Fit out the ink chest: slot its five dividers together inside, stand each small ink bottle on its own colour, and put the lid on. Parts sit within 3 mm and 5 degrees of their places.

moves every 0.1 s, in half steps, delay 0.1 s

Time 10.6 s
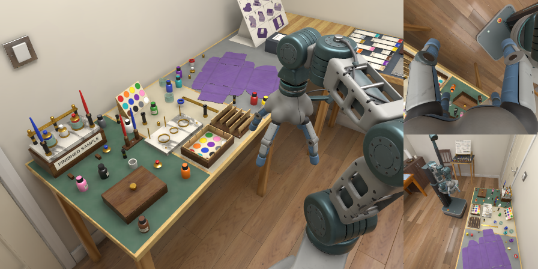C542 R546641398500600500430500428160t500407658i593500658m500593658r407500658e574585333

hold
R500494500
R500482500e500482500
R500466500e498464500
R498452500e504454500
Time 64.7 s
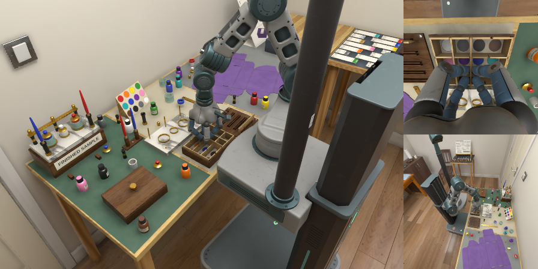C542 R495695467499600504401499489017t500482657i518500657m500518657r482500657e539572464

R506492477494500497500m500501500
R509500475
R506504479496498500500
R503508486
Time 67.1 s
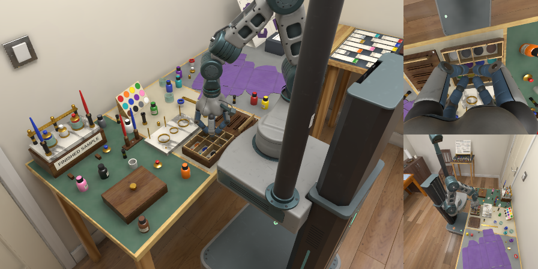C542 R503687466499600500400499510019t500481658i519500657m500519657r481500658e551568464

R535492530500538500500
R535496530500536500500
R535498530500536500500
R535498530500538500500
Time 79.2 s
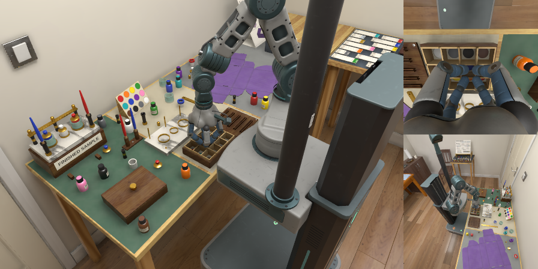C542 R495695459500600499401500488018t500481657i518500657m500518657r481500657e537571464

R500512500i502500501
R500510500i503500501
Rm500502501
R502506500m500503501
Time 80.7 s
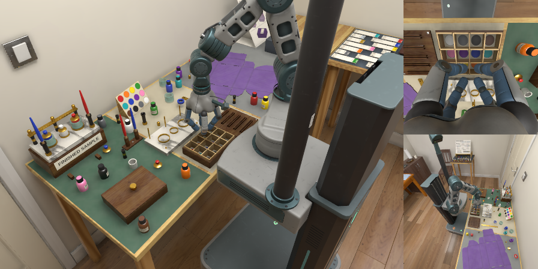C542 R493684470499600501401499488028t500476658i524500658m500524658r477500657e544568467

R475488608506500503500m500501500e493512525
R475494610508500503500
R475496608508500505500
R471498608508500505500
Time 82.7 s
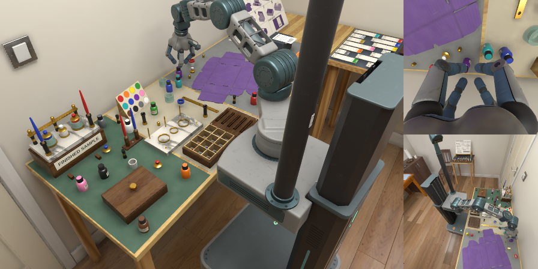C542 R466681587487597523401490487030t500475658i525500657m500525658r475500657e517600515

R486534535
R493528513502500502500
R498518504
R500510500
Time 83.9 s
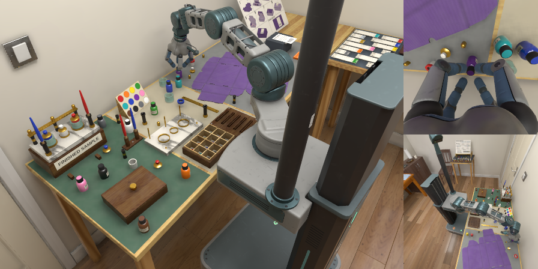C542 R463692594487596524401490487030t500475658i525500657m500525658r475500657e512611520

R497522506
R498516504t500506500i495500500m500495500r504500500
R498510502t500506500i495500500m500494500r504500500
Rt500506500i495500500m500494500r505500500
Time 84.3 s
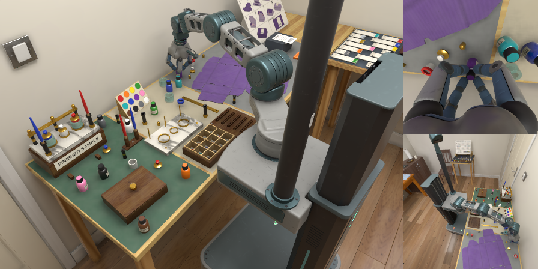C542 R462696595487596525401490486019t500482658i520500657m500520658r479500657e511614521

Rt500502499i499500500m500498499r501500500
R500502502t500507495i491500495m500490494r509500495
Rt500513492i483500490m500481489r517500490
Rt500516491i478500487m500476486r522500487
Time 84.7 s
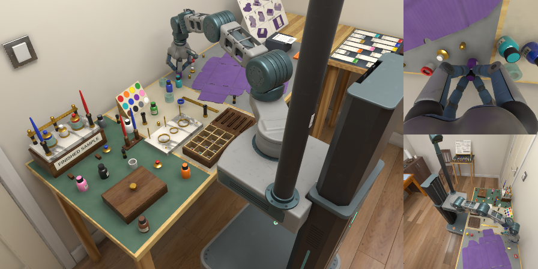C542 R462696595487596525401490486016t500483657i518500657m500518658r481500657e511614521

R500496500m500477487r520500489
R500482500i480500489
R500464498
R503438492e509470493
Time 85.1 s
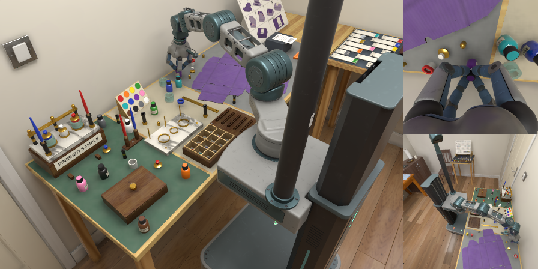C542 R462694595486596525401490486015t500484657i517500656m500518657r482500656e511614521

R506420484e518458484
R514412463
R521416436498500500500
R527430414496500500500
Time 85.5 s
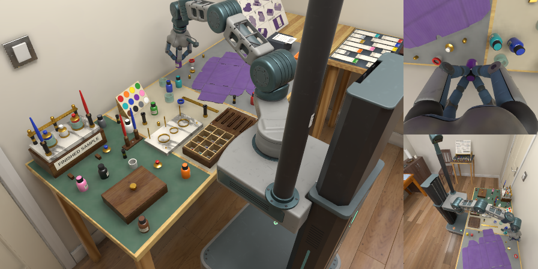C542 R464677589486596525401490486015t500484657i517500656m500518657r482500656e515604517

R530450403
R533468397496500498500
R535478393496500498500
R535486391494500499500
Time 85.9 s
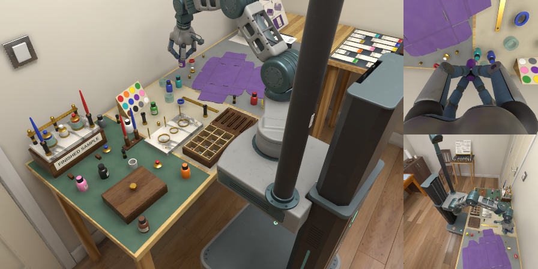C542 R471667569487596524401490486015t500484657i517500656m500518657r482500656e525586504

R535494389
R533500389
R533502389496500498500
R535504389494500497500
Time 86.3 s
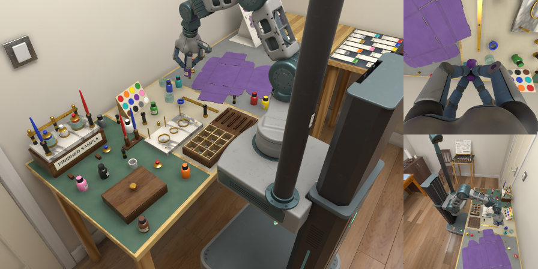C542 R478666545487596523401489487015t500484657i517500656m500518657r482500656e537575490

R535506389e548476447
R535506389496500500500e549482449
R535506389494500499500
R533508391
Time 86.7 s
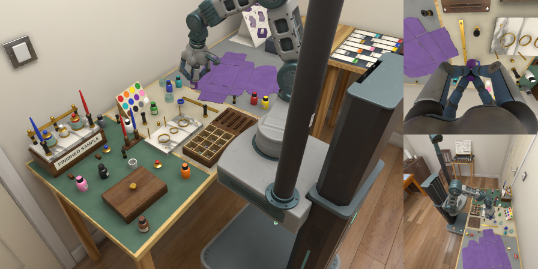C542 R486667521487597521401489487015t500484657i517500656m500518657r482500656e547570478

R533508391
R535506389496500498500
R535506389
R533506391494500497500
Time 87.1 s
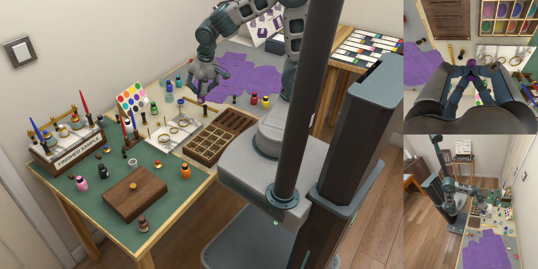C542 R493668498487597519401490487015t500484657i517500656m500518657r482500656e558566468

R533508391
R533516397496500500500
R527524408496500500500e514502485
R519530434
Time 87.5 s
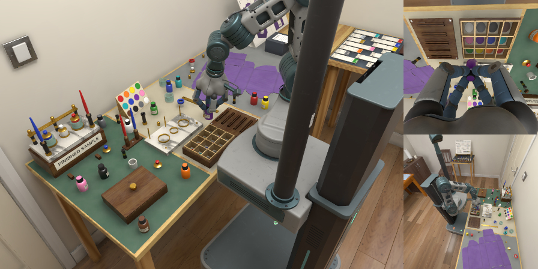C542 R500671476487598517401489488015t500484657i517500656m500518657r482500656e566564465

R512534459
R506530482
R501520494
R500510498
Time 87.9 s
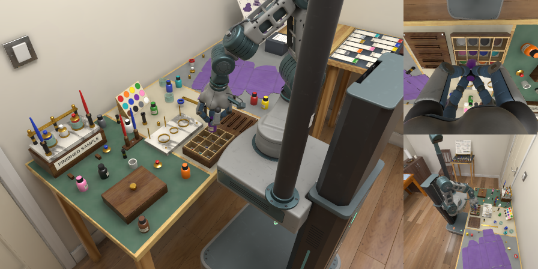C542 R502677468488598516401490488015t500484657i517500656m500518657r482500656e564565462

R500506500
hold
hold
hold
R498506498504502500500
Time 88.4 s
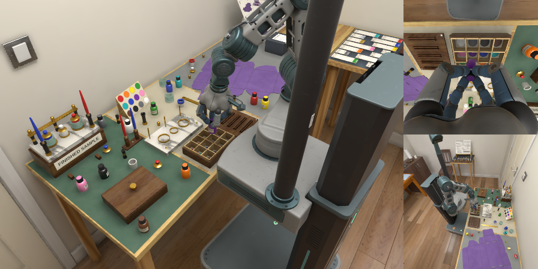C542 R503678468488598516401490488015t500484657i517500656m500518657r482500656e562565462

R498514498506502501500
R500526498
R502534498
R502536500
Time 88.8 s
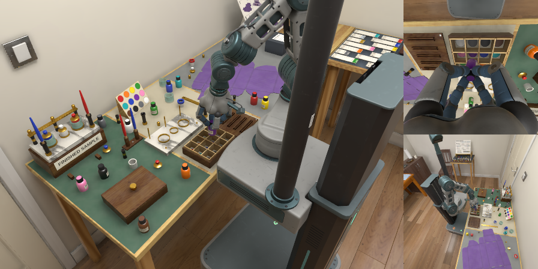C542 R502682468488598518401490488015t500484657i517500656m500518657r482500656e559566462

R500536500t500514493m500477486r519500490
R500536500
R500534500
R500526500
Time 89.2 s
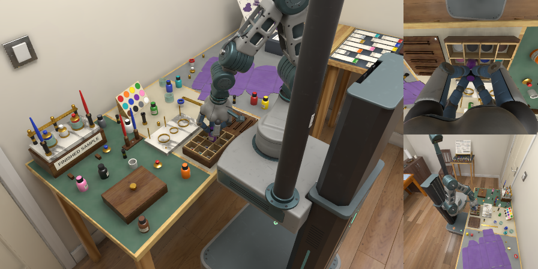C542 R502690468488598518401490488015t500484657i517500656m500518657r482500656e551567460

R500520500
R500512500
R500508500t500511495i485500492m500482491r514500493
Rt500504498i495500498m500494497r505500498
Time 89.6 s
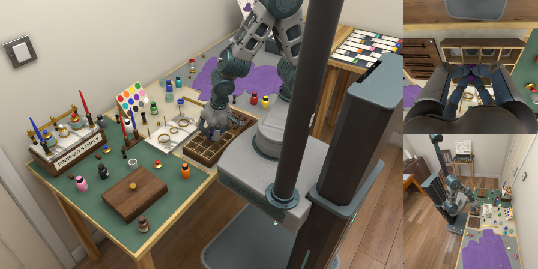C542 R502694468488598518401490488015t500484657i517500656m500518657r482500656e547569459

R502502500t500499500i501500500m500501500r499500500
R502502500t500497500i503500500m500503500r497500500
Rt500496500i504500500m500504500r496500500
hold
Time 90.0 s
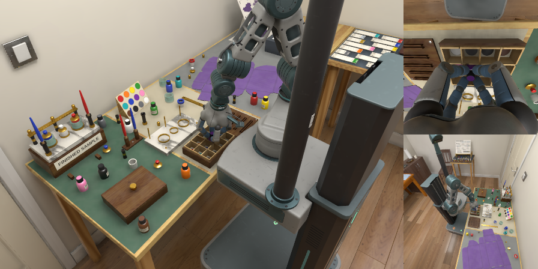C542 R502695467488598518401490488019t500482657i519500657m500520658r480500657e546569459

Rt500498500r499500500
R500498500t500497500
R500484500i501500500
R500466500i502500500r499500500
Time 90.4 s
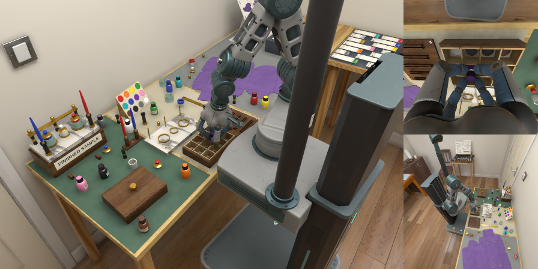C542 R502695467488598518401490488026t500478657i522500657m500523657r478500657e546569459

R503448506r499500501
R511438515
R528442539498500498500
R544452563494500495500t500498500i502500500m500502500r498500500e580492500
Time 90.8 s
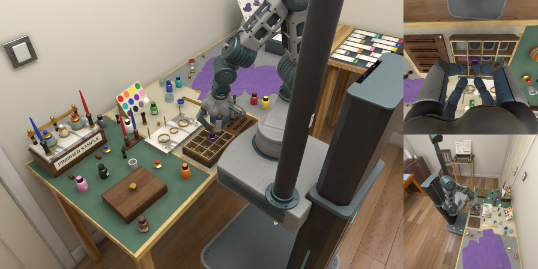C542 R504683470488598518401490488027t500477657i523500657m500523658r477500657e557566462

R554468580493500493500e569498489
R562482587492500495500r499500500e550500487
R561492591492500495500e531500493
R563498593492500495500
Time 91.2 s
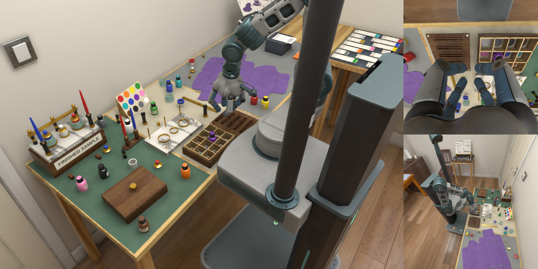C542 R516677487491599513401493489031t500475657i525500657m500525658r475500657e572565461

R565500593494500495500
R563500593494500495500
R563500591495498493500
R565502591495500493500
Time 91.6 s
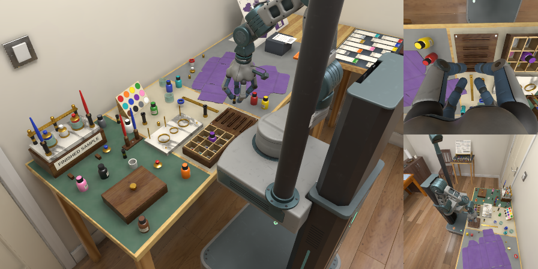C542 R530677507495600507401495489031t500475657i525500657m500525658r475500658e574565464

R563508591492500495500
R561514589492500495500
R556526582494500495500
R547536569496500496500
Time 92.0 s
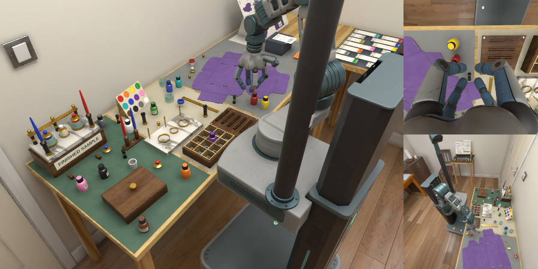C542 R544679526498600501401498488031t500475657i525500657m500525658r475500658e572568475

R532542545e495528548
R514540522e495524532
R503530506502500498500e494514516
R500518502
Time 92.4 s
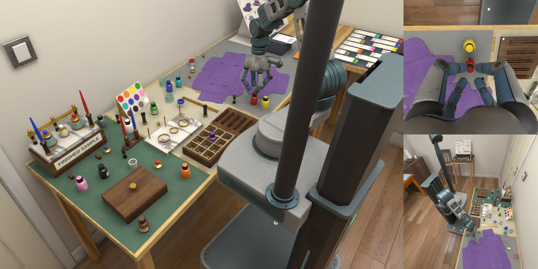C542 R550688534500600499401499488031t500475657i525500657m500525658r475500658e571573486

R500512500
hold
R498502500
hold
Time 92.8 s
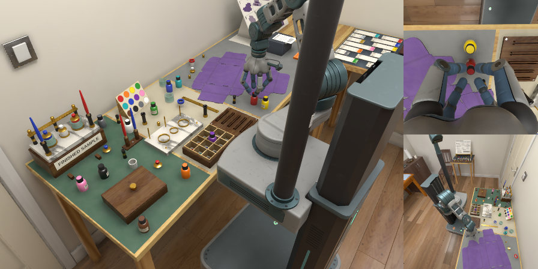C542 R550690535500600500401500488031t500475657i525500657m500525658r475500658e571575487

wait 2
R500506500
R500514500
R500522500
R500526498t500505500i496500500m500495500r505500500
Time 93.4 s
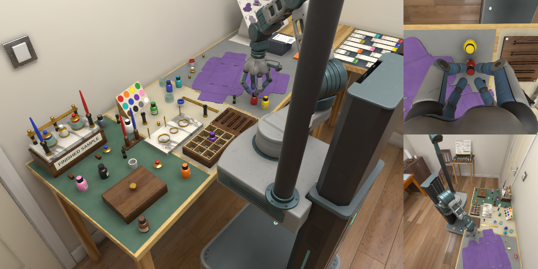C542 R550691535500600500401500488031t500475657i525500657m500525658r475500658e570575488

R500522498
R500516500t500505500i496500500m500495500r505500500
R500508500t500505500i496500500m500495500r505500500
Rt500505500i496500500m500495500r505500500
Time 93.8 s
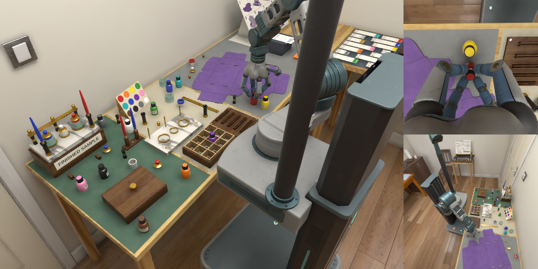C542 R550696534500600500401500488022t500480657i522500657m500520658r480500658e569577490

R500500500t500501500i496500501m500495500r506500500
Ri496500500m500500499r500500499
Rt500505498i496500498m500494497r506500497
R500502500t500511495i488500493m500485492r515500492
Rt500513494i485500492m500482491r518500491
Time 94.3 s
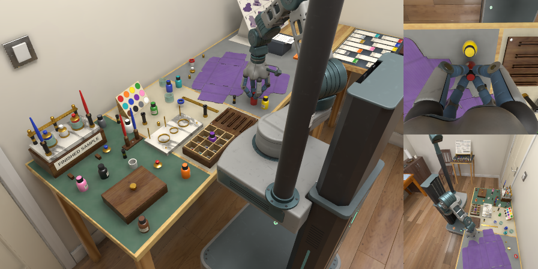C542 R550696534500600500401500488018t500482658i518500658m500518658r482500658e569577491

Rt500511494
R500492500
R500476500i486500492
R498454498t500511495
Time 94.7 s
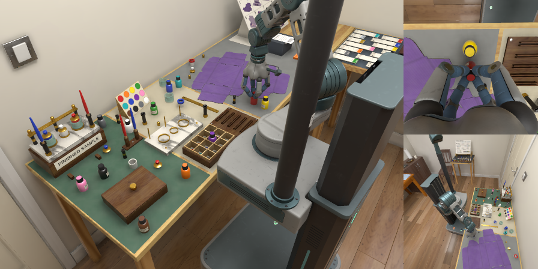C542 R550695534500600500401500488015t500483657i517500657m500517658r483500658e569577490

R495430493
R486416482t500512494i484500491m500481490r519500490
R469412465t500514493i482500490m500479488r521500488
R453422447t500515493i480500489m500477487r523500487
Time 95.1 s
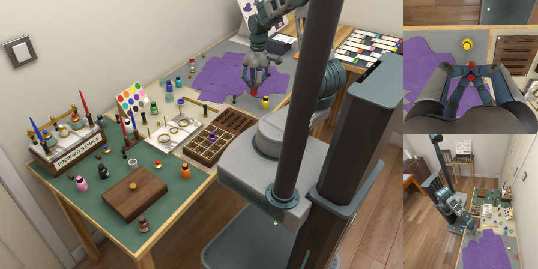C542 R548680532500600500401500488015t500483657i517500657m500517657r483500658e572571482

R442438436
R435454427
R430468420t500515492
R426478418
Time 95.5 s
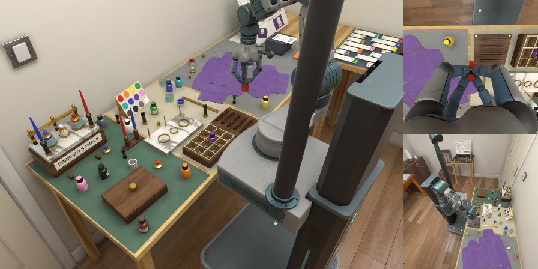C542 R535667518500600501401500488014t500483657i517500657m500517657r483500657e573566469

R426486416
R426492416
R426498416
R424502416
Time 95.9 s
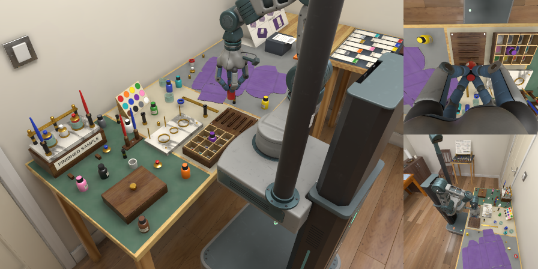C542 R519665500500600500401500488014t500484657i517500657m500517657r483500657e572564465

R424502416e468504503
R426504416
R428504416
R424508418
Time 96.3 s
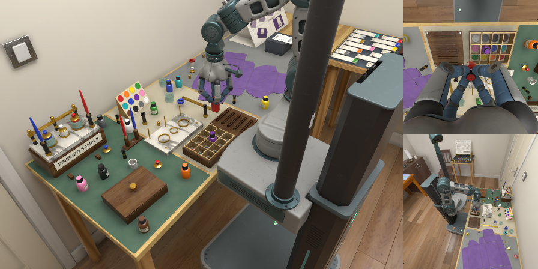C542 R503665481500600500401500488014t500484657i517500657m500517657r483500657e565565466

R426512418
R431520423
R439534431
R453542449500498502500
